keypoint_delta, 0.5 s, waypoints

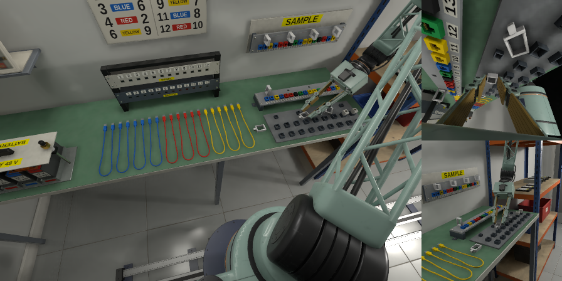R 483 689 622, -63 71 -32, 45 0 -89, 37. Base. Camera 1579, 0 84 55, 100 0 0

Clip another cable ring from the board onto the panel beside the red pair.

R498502499506500487494500512 B500500500
